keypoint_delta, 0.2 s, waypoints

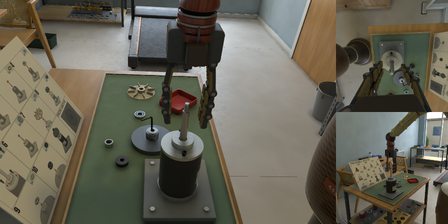R 56 335 473, 0 100 0, -100 0 -5, 58. Base. Camera 568, 4 57 82, 100 -6 0

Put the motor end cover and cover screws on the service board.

R501534500499501500499501500 B500500500
